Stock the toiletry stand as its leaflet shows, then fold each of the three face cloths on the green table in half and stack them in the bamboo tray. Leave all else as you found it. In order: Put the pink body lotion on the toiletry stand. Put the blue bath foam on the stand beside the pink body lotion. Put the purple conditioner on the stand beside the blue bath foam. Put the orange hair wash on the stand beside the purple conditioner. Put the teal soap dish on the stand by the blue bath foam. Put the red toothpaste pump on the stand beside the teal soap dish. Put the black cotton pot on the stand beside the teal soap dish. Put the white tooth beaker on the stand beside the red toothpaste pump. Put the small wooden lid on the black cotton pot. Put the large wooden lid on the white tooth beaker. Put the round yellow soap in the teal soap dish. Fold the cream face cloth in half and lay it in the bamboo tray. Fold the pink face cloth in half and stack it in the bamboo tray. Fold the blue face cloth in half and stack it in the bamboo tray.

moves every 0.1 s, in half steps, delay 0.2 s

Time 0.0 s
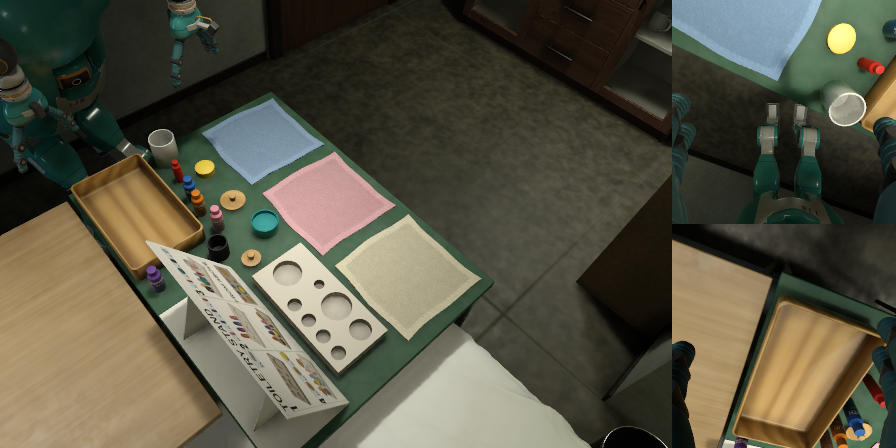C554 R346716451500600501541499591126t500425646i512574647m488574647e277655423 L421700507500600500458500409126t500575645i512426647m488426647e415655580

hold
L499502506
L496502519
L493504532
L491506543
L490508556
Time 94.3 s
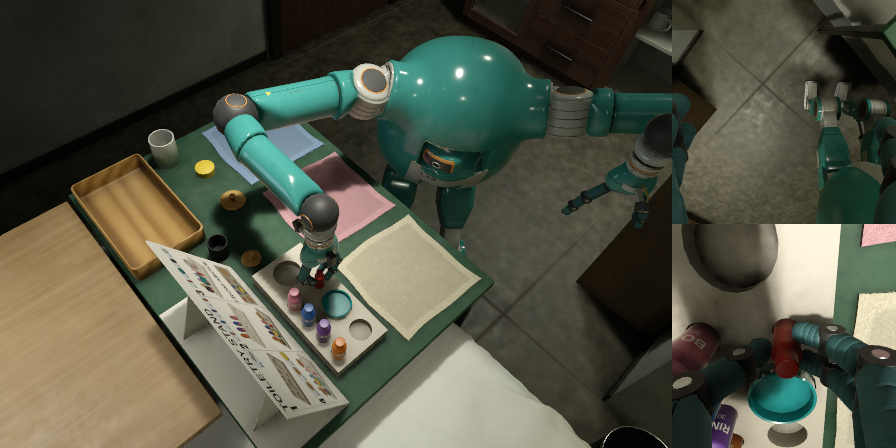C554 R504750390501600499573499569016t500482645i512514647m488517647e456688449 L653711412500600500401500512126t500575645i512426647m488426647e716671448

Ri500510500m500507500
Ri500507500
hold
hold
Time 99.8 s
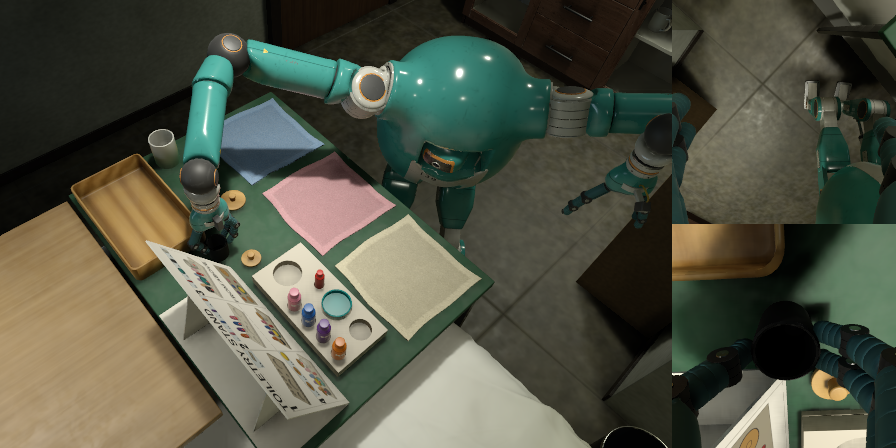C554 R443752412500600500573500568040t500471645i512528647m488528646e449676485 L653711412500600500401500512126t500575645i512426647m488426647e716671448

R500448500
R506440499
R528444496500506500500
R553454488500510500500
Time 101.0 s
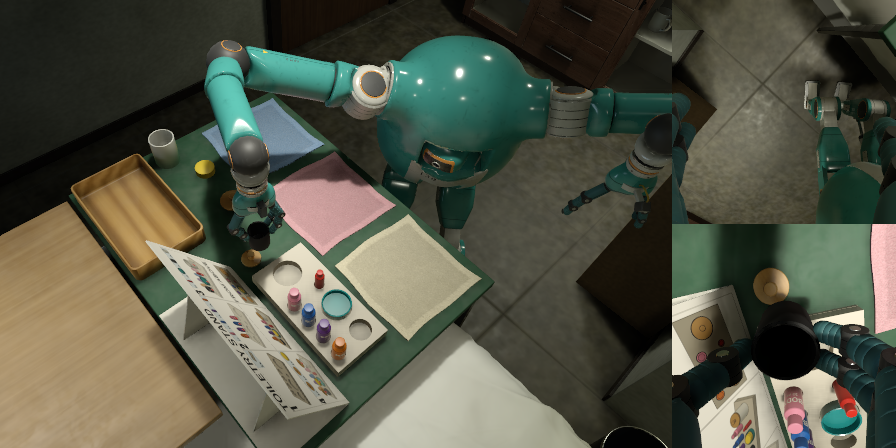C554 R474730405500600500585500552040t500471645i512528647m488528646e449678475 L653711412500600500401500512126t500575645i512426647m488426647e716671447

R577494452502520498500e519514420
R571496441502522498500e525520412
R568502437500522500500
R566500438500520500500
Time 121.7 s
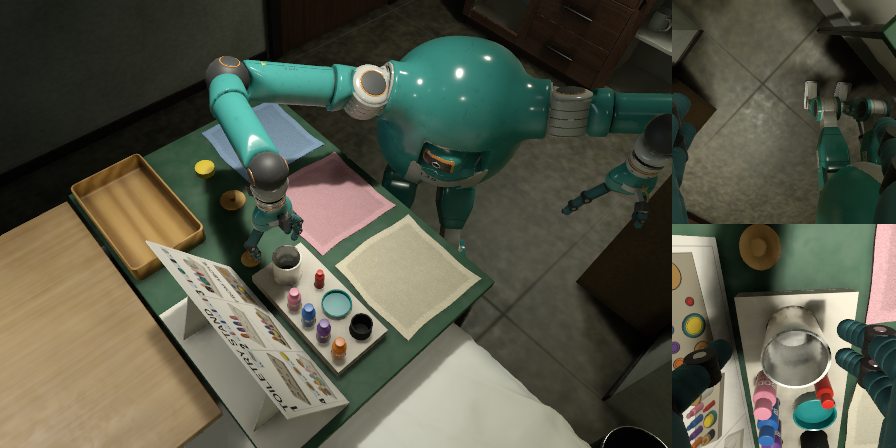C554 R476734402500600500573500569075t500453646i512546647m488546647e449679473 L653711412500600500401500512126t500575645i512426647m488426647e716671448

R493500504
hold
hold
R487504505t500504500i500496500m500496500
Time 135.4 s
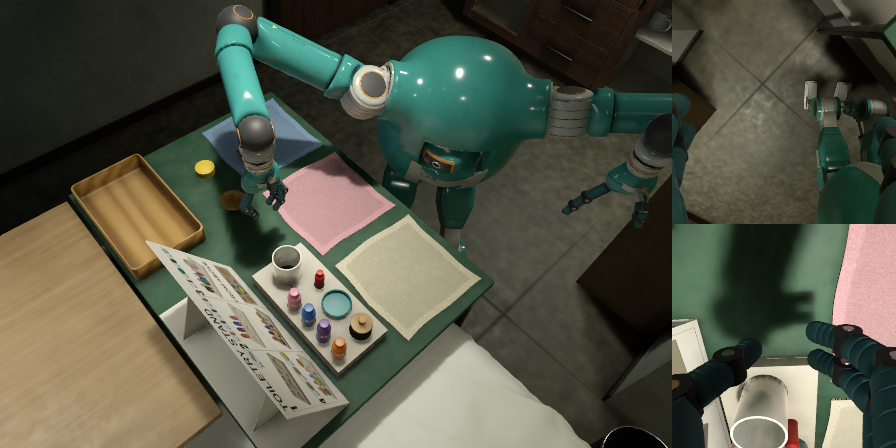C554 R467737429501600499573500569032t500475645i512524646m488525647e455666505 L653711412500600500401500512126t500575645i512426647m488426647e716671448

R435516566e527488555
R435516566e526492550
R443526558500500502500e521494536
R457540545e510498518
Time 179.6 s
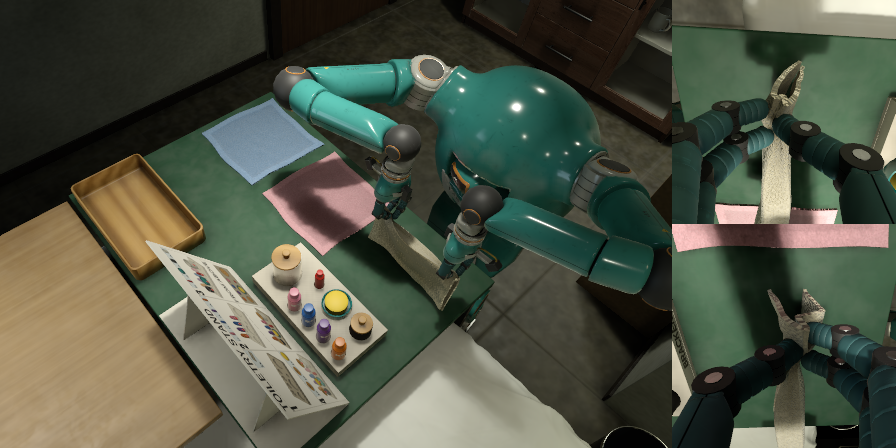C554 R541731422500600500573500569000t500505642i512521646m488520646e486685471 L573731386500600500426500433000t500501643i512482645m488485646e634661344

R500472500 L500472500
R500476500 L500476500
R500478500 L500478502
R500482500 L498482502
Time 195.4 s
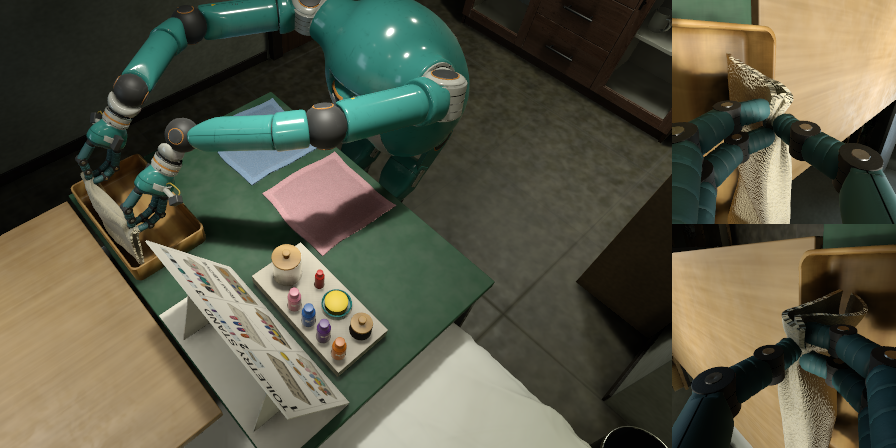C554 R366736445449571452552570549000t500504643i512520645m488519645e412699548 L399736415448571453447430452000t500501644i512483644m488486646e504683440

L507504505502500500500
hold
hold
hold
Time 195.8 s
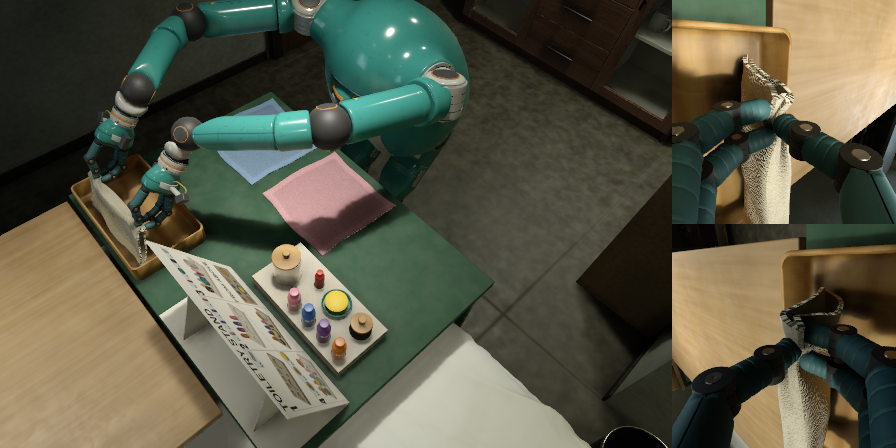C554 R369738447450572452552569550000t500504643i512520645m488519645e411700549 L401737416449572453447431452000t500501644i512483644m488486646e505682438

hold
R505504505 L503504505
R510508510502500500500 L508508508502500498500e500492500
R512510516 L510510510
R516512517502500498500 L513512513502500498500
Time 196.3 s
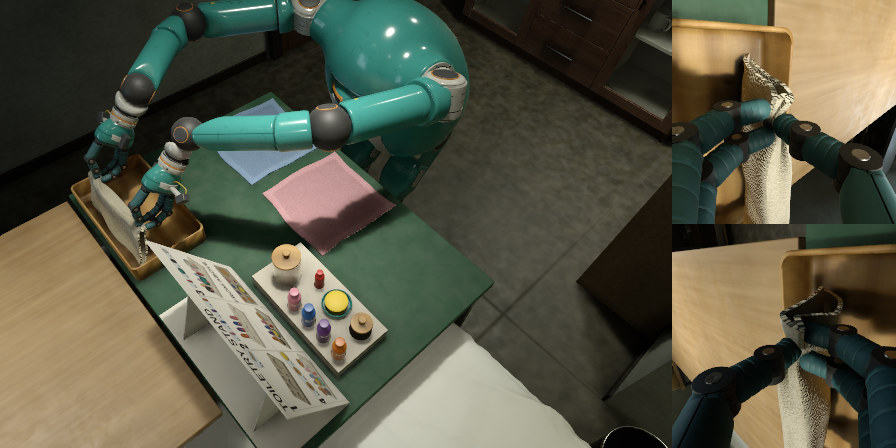C554 R369738448450572452552569550000t500504643i512520645m488519645e411700550 L401738417449572454446431451000t500501644i512483644m488486646e505682438

R519516518503500495500 L518518516503500497500
R519516518503500495500e496496519 L518518516505498495500
R519518518505500495500 L516520515506500492500
R517518519507500494500 L514518515506500492500
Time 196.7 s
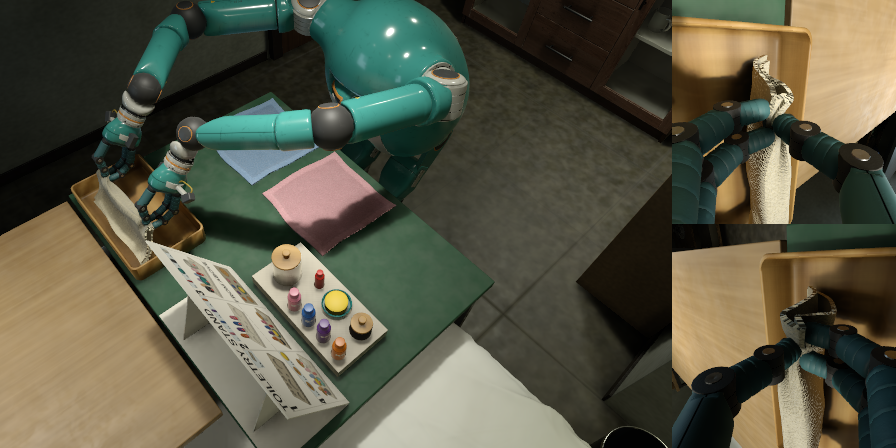C554 R373741452452574454554567551000t500504643i512520645m488519645e410700554 L405741420450574455445433450000t500501644i512483644m488486646e506681437

R513516513508500492500 L510516510508500492500
R510514508508500490500 L506514507508500492500
R507512505508500490500 L505514505508500492500
R505514505508500492500 L505512505508500492500i500509497
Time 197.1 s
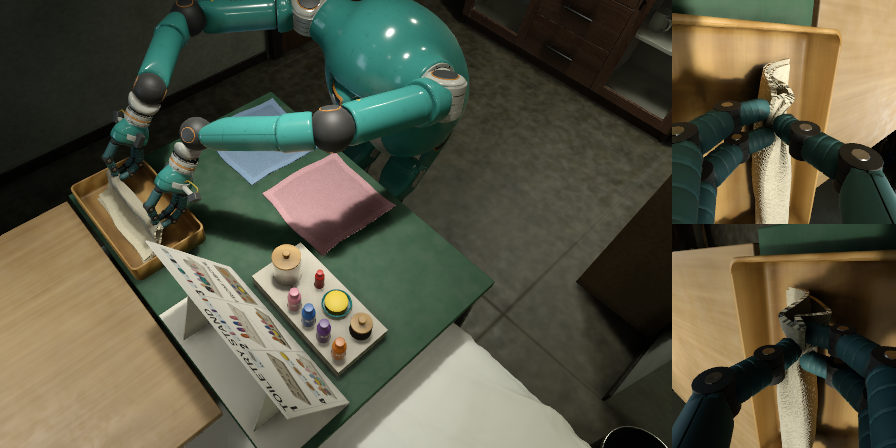C554 R376745455455579457557562554000t500504643i512520645m488519645e410700555 L407745423455579459441439446000t500501644i512483644m488486646e506682436

R505514505508500492500 L505512505508500492500
R505512505508500492500 L503514503506500492500m500518493
R503512503508500492500 L502514502506500490500
R502512502508500492500 L502512502508500490500
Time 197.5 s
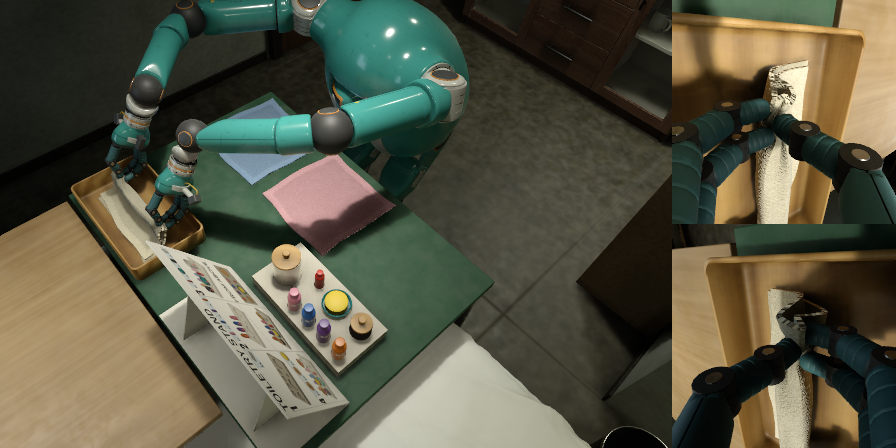C554 R378748456460584462561555558000t500504643i512520646m488519645e410700553 L409748424460584464438446443000t500500644i512482644m488486646e505684437

R502514500508500490500 L500512500508500492500
R500514500506500490500 L500514498506500492500
R500512498506500492500 L498514498506500492500
R500512498508500492500 L498512500506500492500
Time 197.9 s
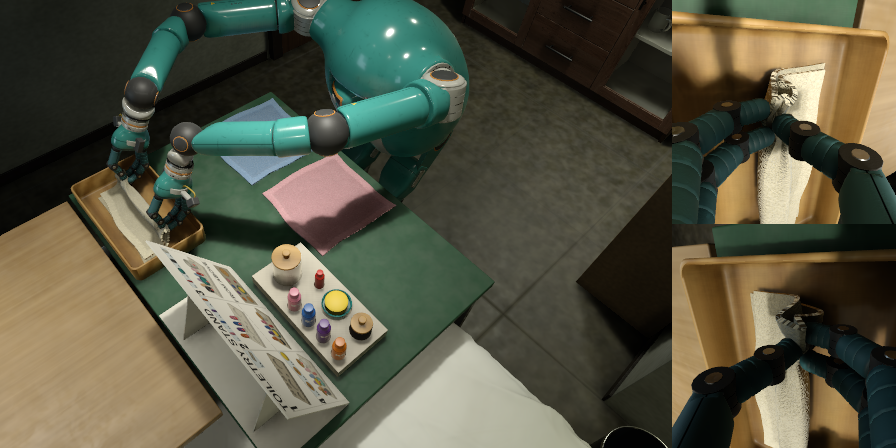C554 R378751457466588468564547561000t500504642i512520646m488519645e411701550 L409751424466588469435453440000t500500644i512482645m488486646e503688440

R500512498506500492500 L500510498507500494500
R500510500505500495500m500486495 L500510500505500495500
R498508500505500497500 L500508498503500495500
R498506500503500497500 L500506500503500497500
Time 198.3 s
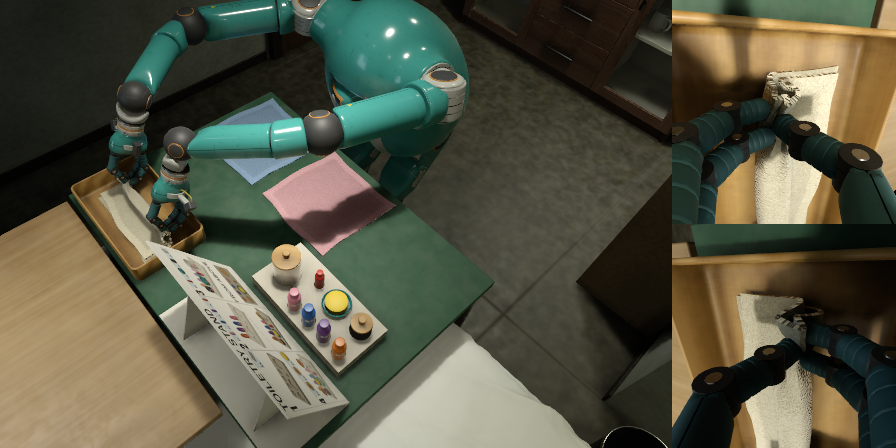C554 R378753456471591472566540563000t500504642i512520646m488519646e412701546 L409753424470592473432460438000t500500644i512482645m488486646e500691443

R500504500502500498500
hold
hold
R502496502502500500500 L500496502502500498500
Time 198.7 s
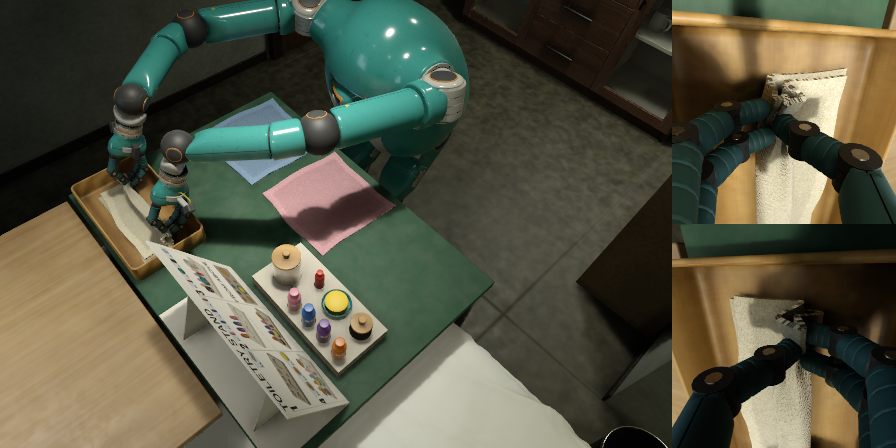C554 R378755457473593474567538564000t500504642i512520646m488519646e412702545 L409754424472593475432462438000t500500644i512482645m488486646e500692445

R505492503 L503492505
R505490505502500498500 L506490507502500498500
R506490507503500497500 L507488505502500498500
R505490505503500497500 L505490505503500497500
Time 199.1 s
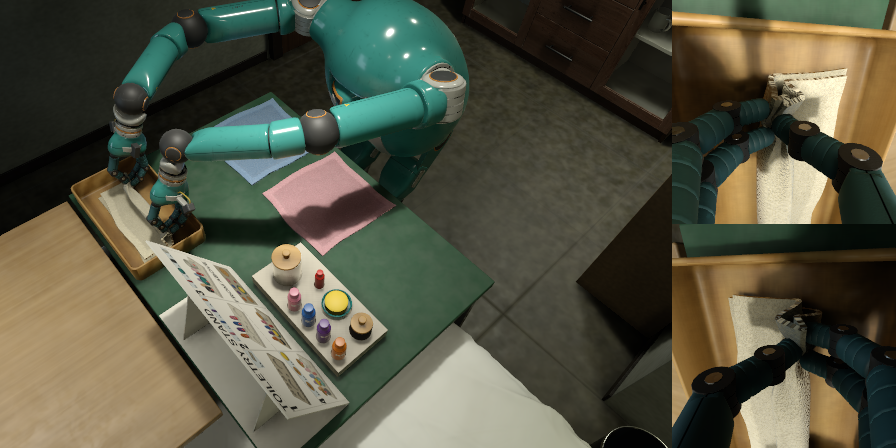C554 R378754457473593475567537564000t500504642i512520646m488519646e412701545 L409753425473593476431463437000t500500643i512482645m488486646e500692445

R505490503502500498500 L505492505
L503496503
R500498502
hold
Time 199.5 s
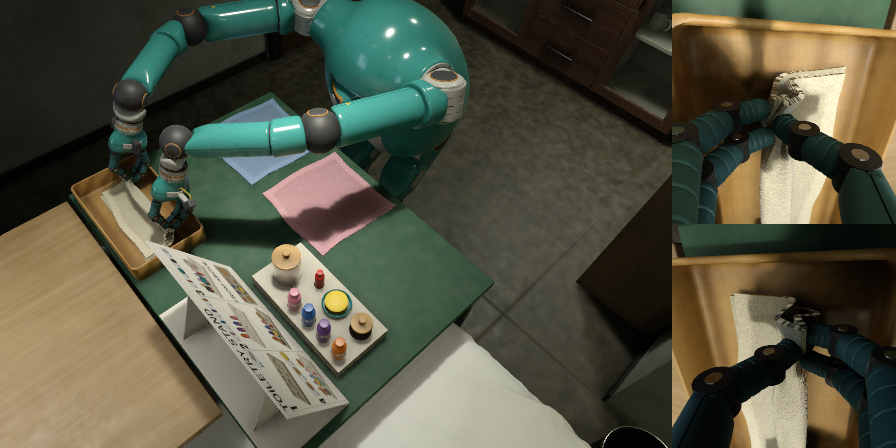C554 R380751458475594476568534565000t500504642i512520646m488519646e412700545 L411751426474594477431465437000t500500643i512482645m488486646e500690444

hold
Rt500511493i500488496m500487496 Lt500487492i500508497m500516494
Rt500496499i500494498m500493498 Lt500501497i500504499m500507497
Rt500479502i500500501m500500501 Lt500517501i500498501m500496499
Rt500474503i500502501m500503501 Lt500522502i500496502m500492500
Rt500475503i500504501m500505501 Lt500522502i500495502m500490501
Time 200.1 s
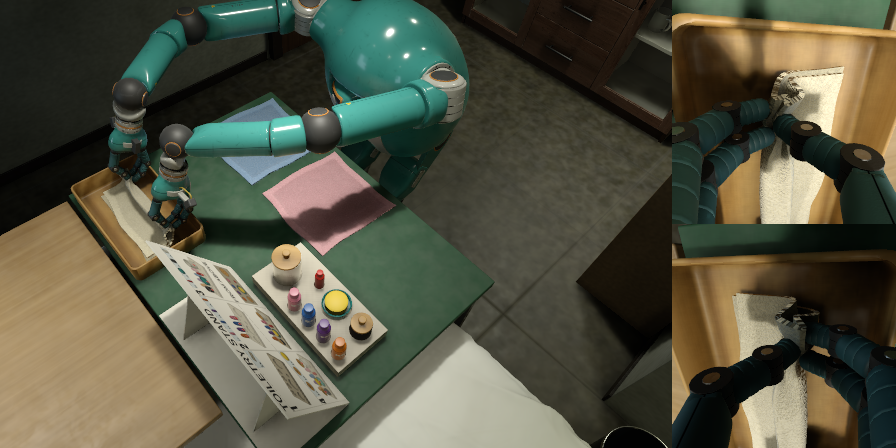C554 R380751458475594476568534565003t500498643i512519646m488517646e412700545 L411751426474594477430465437003t500505643i512483645m488487646e500690444

Rt500488501 Lt500511501m500494501
Ri500501500 Lt500503500
Rt500501500
hold
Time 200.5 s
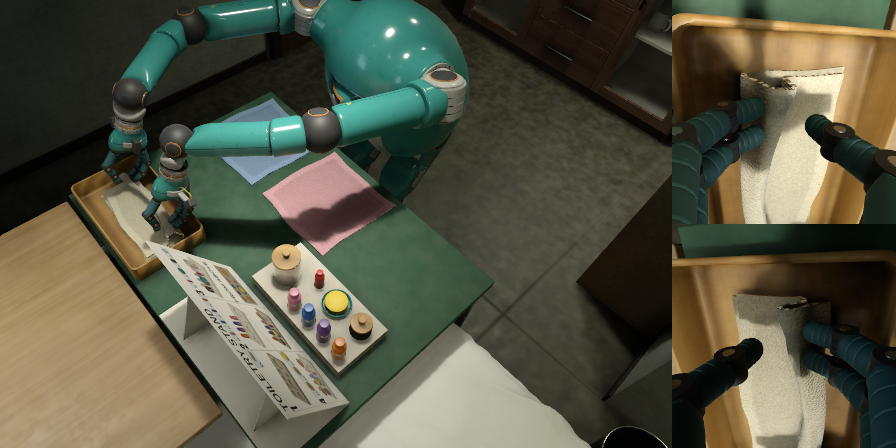C554 R380751458475594476568534565028t500477645i512522647m488522647e412700545 L411751426474594477430465437028t500523645i512478647m488478646e500690444

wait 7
R500496500 L500496500
R500490500 L500490500
R502484502 L500482502
R502478502 L502478502
R503470503 L505470503
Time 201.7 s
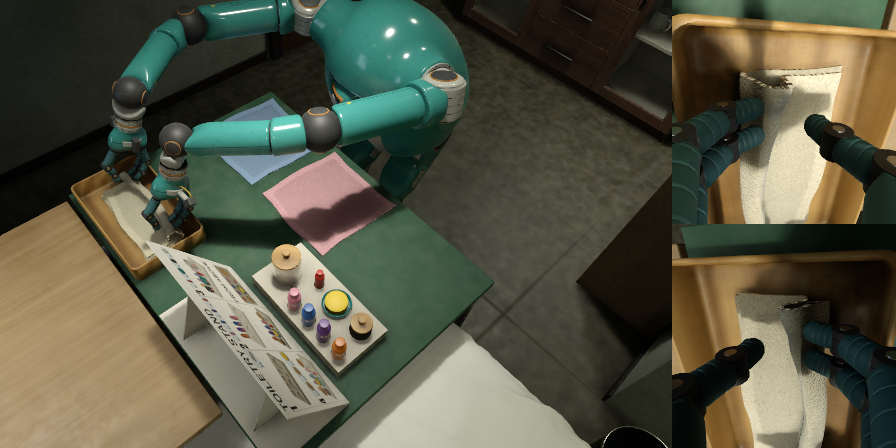C554 R380750458475594476568534565028t500477645i512522647m488522647e412699545 L411749426474594477430465437028t500523645i512478647m488478646e500689444

R505464505502500498500 L507464505502498498500
R512460506503500495500 L510460506503500497500
R518458506505500495500 L514458509505500495500
R521456510505500495500 L519456510505500495500
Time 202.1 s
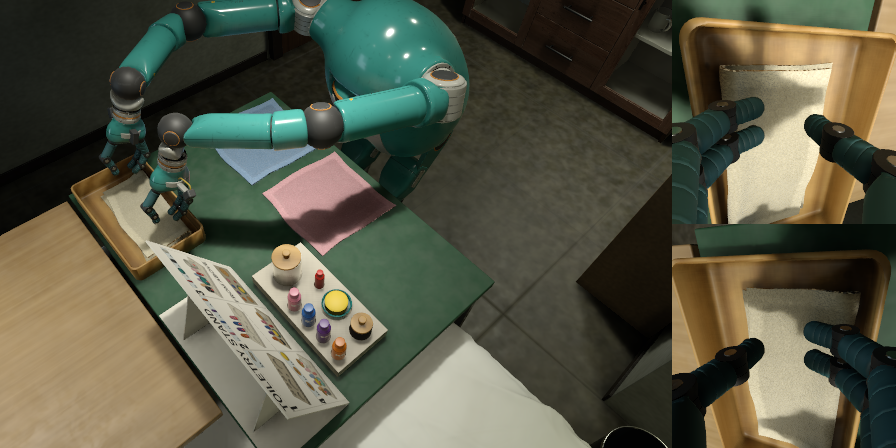C554 R381742459476594477569533565028t500477645i512522647m488522647e412695545 L412742427475594478430467436028t500523645i512478647m488478646e501685443

R523458509505500495500 L520460514505500495500
R521464510505500495500 L519464512505500495500
R518468506505500495500 L517470511505500493500
R512474508505500495500 L514474507505500495500
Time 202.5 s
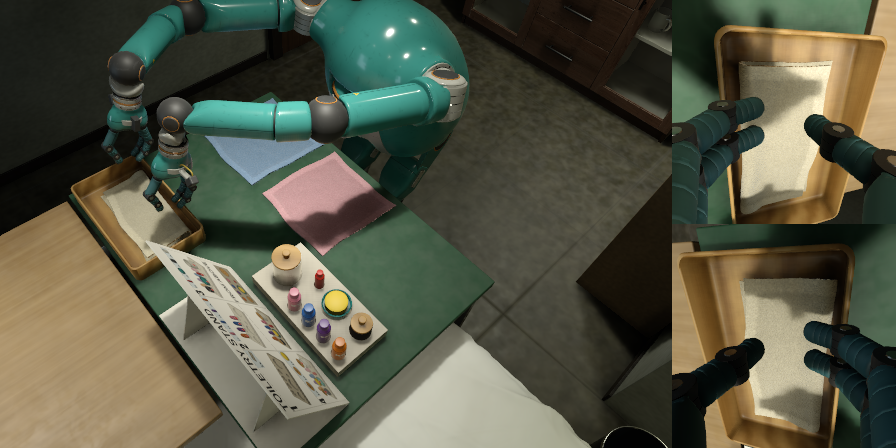C554 R386734461480596481570528566028t500477645i512522647m488522647e412691545 L416733429479596481429472435028t500523645i512478647m488478646e503679442

R512480506 L510478506
R507488503502500498500 L507486503502500498500
R502494502 L502494502502500498500
hold
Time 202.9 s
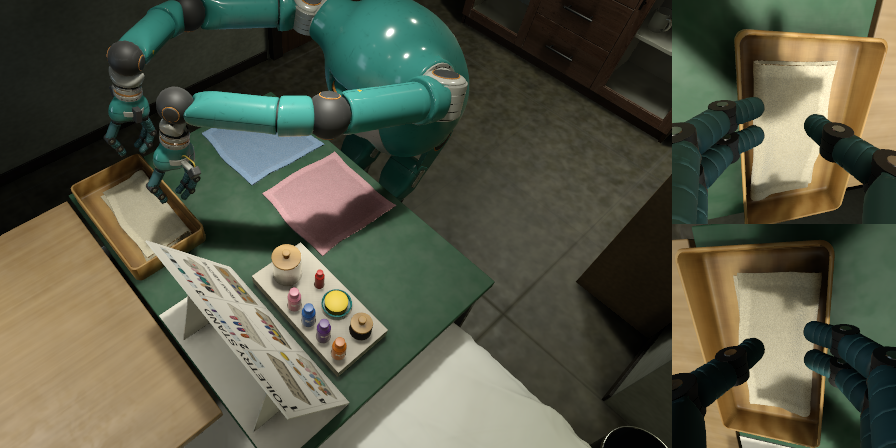C554 R388729463482597483570525567028t500477645i512522647m488522647e413689545 L419729430482597483428475435028t500523645i512478647m488478646e504677442

hold
hold
R513500501502500500500t500491500i500509500m500508500 L513500501t500509500i500491500m500491500
R525500502t500489500i500511500m500511500 L525500502502500500500t500511500i500489500m500489500
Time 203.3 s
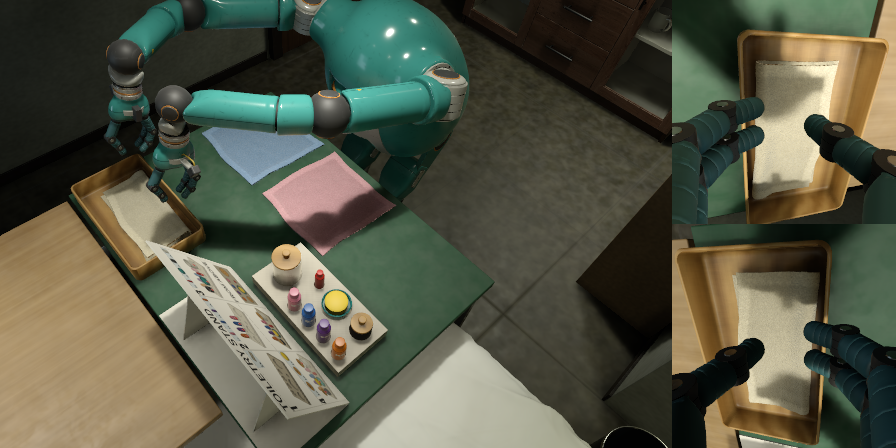C554 R388729463483597483570524567028t500477645i512522647m488522647e413689545 L419729430482597484428476435028t500523645i512478647m488478646e504677442

R536500504502500498500 L537500502502500498500
R545502508503500497500 L544502504503500497500
R556502510503500497500 L555502506503500497500
R564500510503500495500 L565502508505500495500e551476455
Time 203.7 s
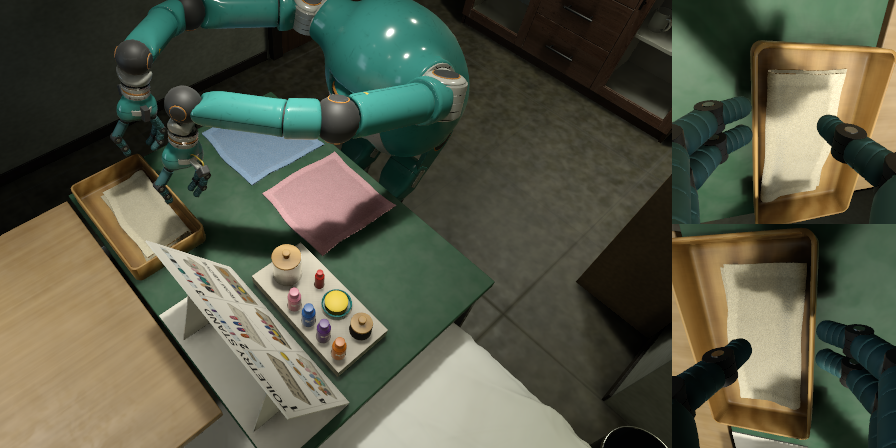C554 R395729464484597485571522567048t500467645i512532647m488532647e412689546 L426729431483597485428477434049t500534645i512468647m488468647e510674434

R572500510505500495500 L576500507505500495500
R581502512505500495500 L582500510505500495500
R587502513505500495500e502492498 L588502509505502493500
R589502514507500494500 L591502510506502492500
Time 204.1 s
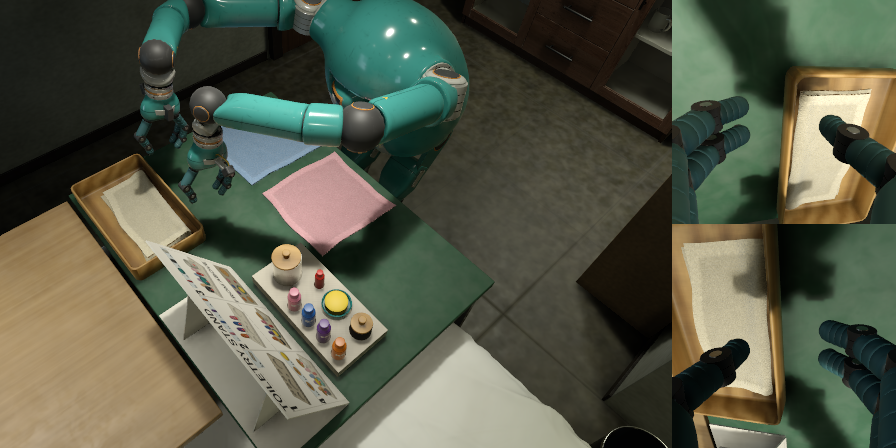C554 R411729466486598487571519568050t500466645i512533647m488533647e412689547 L442729433486598487428481434050t500534645i512467647m488467647e523669424

R589502513506500492500 L591502510507500494500
R589502513505500493500 L590504508507500494500
R587502513505500495500 L588504509506500492500
R589504513505500495500 L589504511505500493500
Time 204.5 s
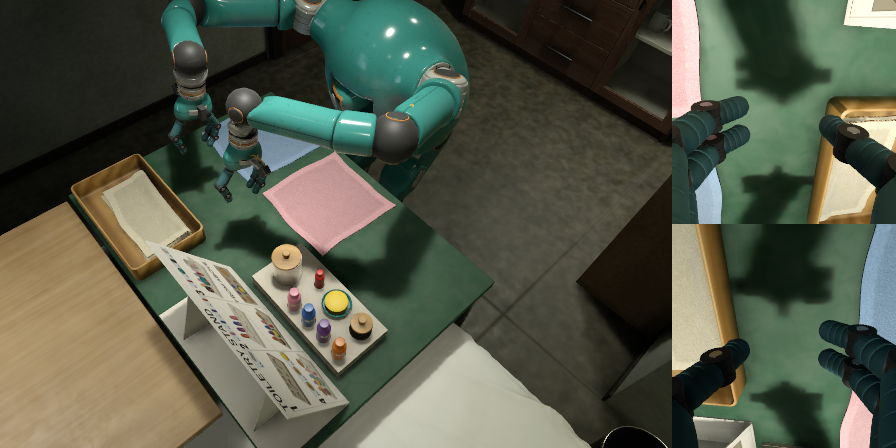C554 R430730469491599491572513568050t500466645i512533647m488533647e413688545 L461729435489599491426486434050t500534645i512467647m488467647e538667415

R591508510505500495500 L590506508505500493500
R589508511505500495500 L590508508505502495500
R589512511505500495500 L590512508505500495500e573496486
R588514509505500495500 L588514509505500495500
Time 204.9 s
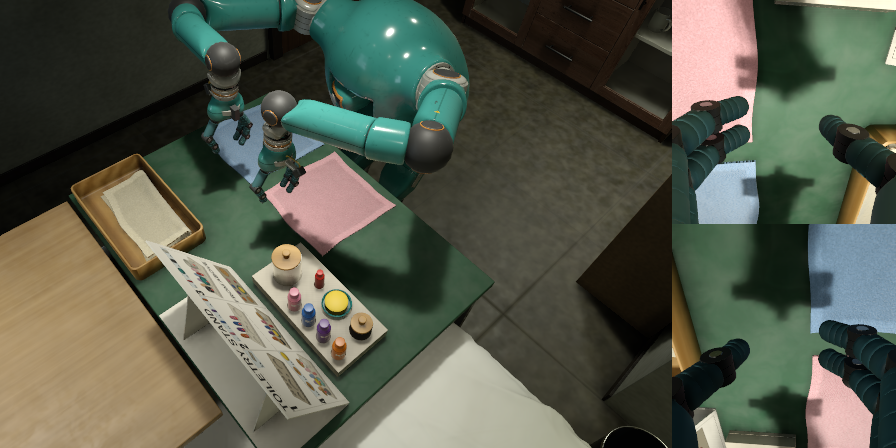C554 R449731472494600494572509568050t500466645i512533647m488533647e415688539 L481731436493600494426491434050t500534645i512467647m488467647e553666410

R588516507505498495500 L588516507505500495500
R587518505503498495500 L588518507505500495500
R585520505503500495500 L585520505503500495500
R581518506 L581520506503500495500
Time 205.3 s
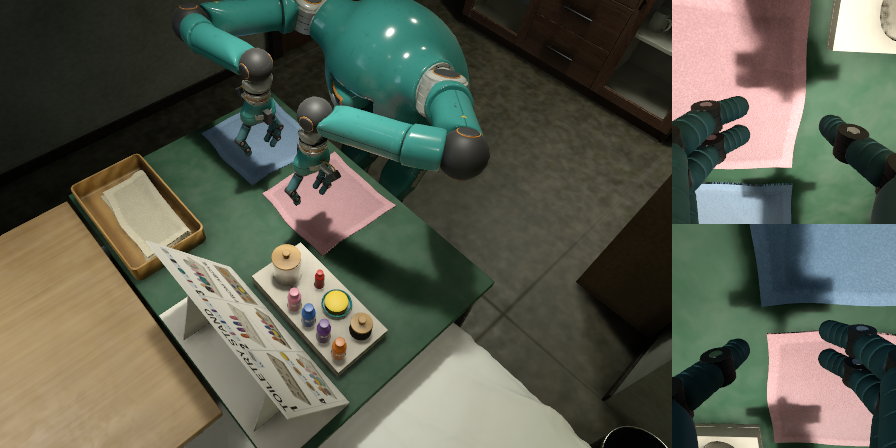C554 R468735474497600497572504569050t500466645i512533647m488533647e419690529 L500734438496600497426495433050t500534645i512467647m488467647e570667408

R573516504502500498500 L573518506
R564516504503500497500 L564514504503500497500
R552514503 L554512504
R544510502502500498500 L544512504502500498500
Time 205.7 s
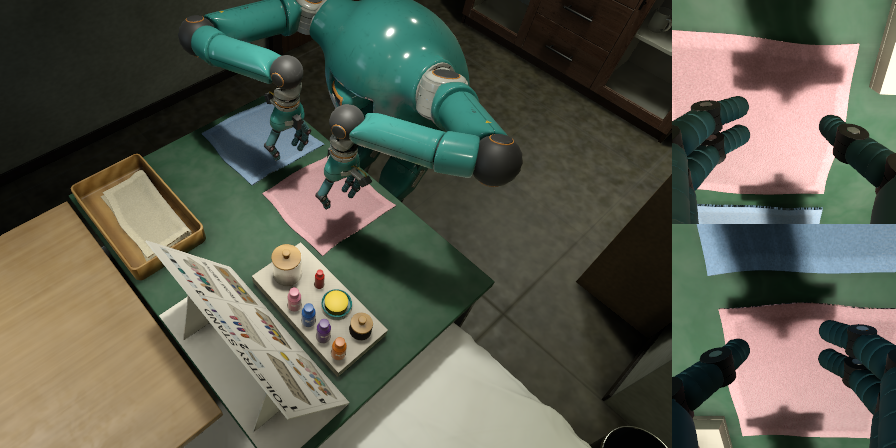C554 R484738475498600499572502569050t500466645i512533647m488533647e425691520 L516738439498600499426498433050t500534645i512467647m488467647e585670408

R533508503 L533508503
R525506502 L523506501502500498500
R513504501 L513504501
R504502499 L504502501
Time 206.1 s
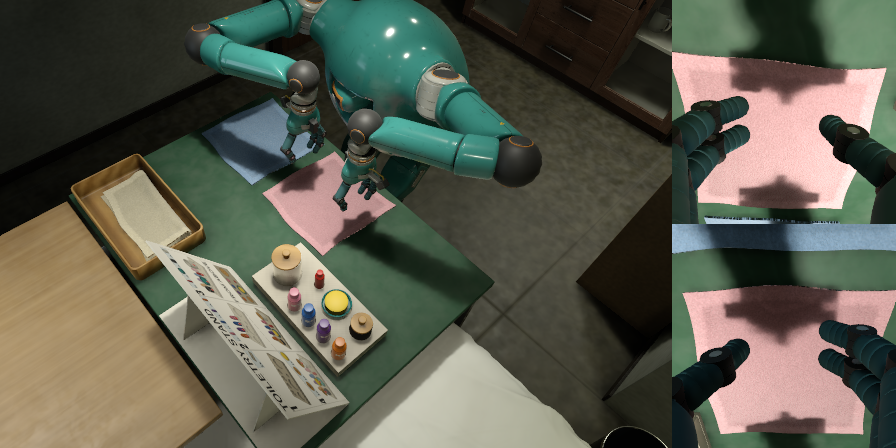C554 R492740476499600500572501569050t500466645i512533647m488533647e429692515 L524740439499600500426499433050t500534645i512467647m488467647e592671409

hold
hold
R500508500e497500503 L500508500
R500516500e497504503 L500516500
R500522500e500510500 L500524500
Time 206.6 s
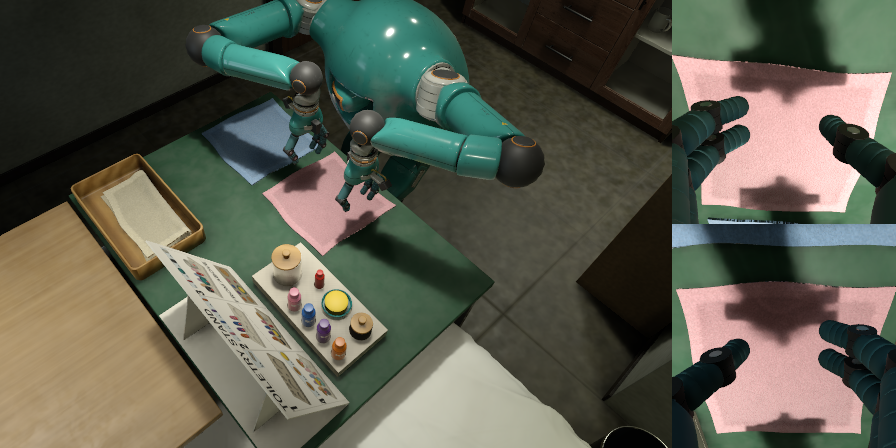C554 R492740476500600500572500569050t500466645i512533647m488533647e429692515 L524740439500600500426500433050t500534645i512467647m488467647e592672409

R500528500e498518500 L500528500
R500536500e497520503 L500534500e491502498
R498540500 L498538502e490506494
R498542500 L498540500e487508495
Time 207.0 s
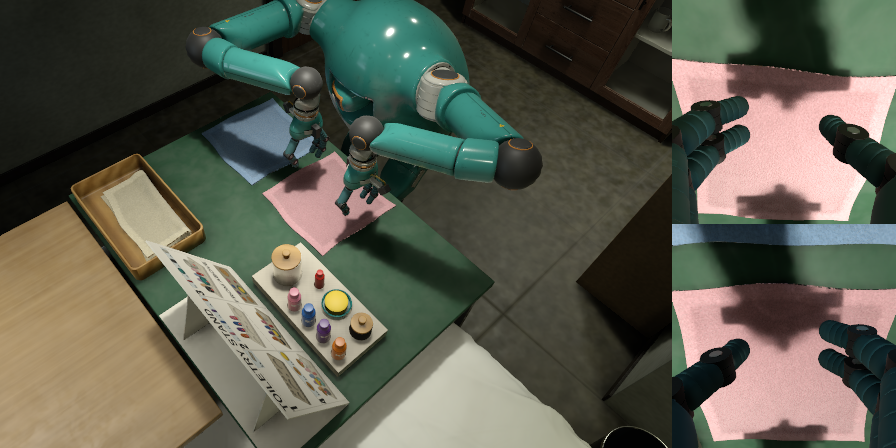C554 R492746476500600500572500569050t500466645i512533647m488533647e429695515 L524746439500600500425500433050t500534645i512467647m488467647e591673409

R498544500 L500542500e488516492
R500540500 L500538500e488512494
R500534498 L500534502e488512494
R500530500 L500526502
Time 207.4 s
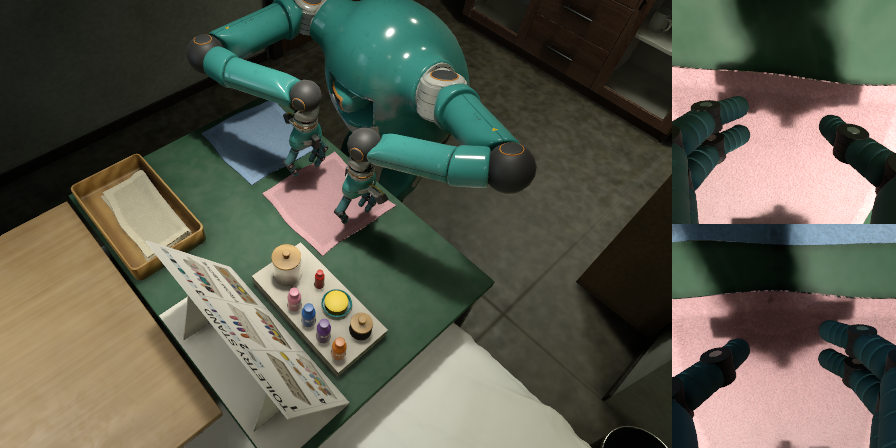C554 R492755476500600500572500569050t500466645i512533647m488533647e428700515 L524754440500600500426500433050t500534645i512467647m488467647e588675407

R500522500 L500522500
R500518500 L500518500
R500512500 L500512500
R500506500 L500506500
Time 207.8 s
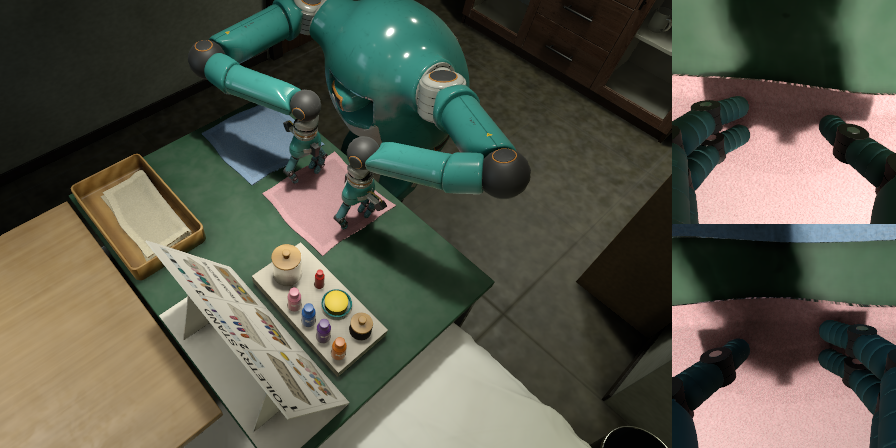C554 R492761476500600500572500569050t500466645i512533647m488533647e428704516 L524760440500600500426500433050t500534645i512467647m488467647e587677406

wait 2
L500502500
L500504500
R498504500
L500504498
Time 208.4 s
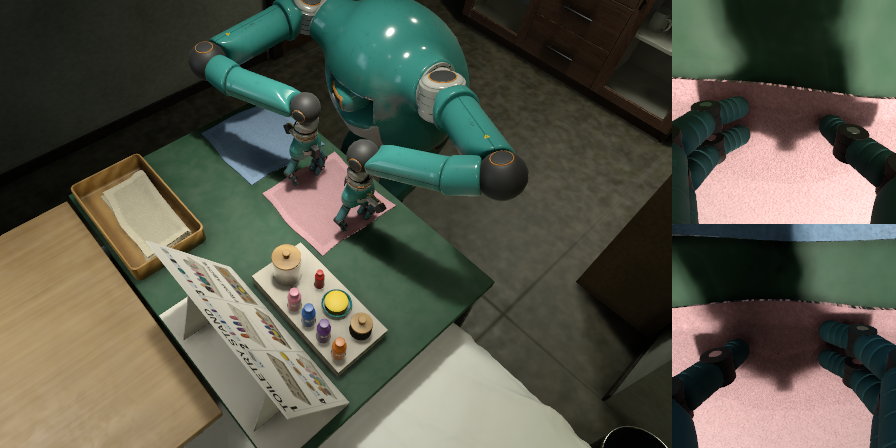C554 R492762476500600500572500569050t500466645i512533646m488533646e428704516 L524761440500600500426500433050t500534645i512467647m488467646e587678406

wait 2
Rt500504500i500496500m500496500 Lt500496500i500504500m500503500
Rt500505500i500495500m500495500 Li500505500m500505500
L500502500498502500500t500496500
Rt500505500i500495500m500495500 Lt500496500i500505500
